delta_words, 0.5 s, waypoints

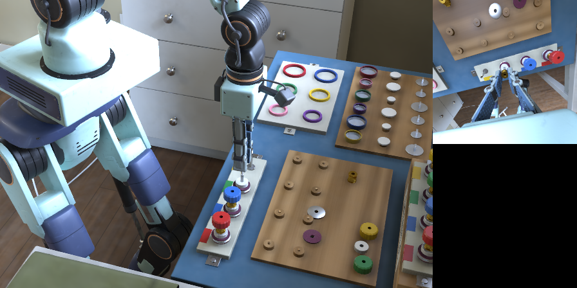R 51 778 943, 1 100 -1, -31 0 -95, 17. Base. Camera 873, 0 62 78, 100 0 0

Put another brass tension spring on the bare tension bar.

R right 1 down 4 tipaway 0 close 10 B500500500
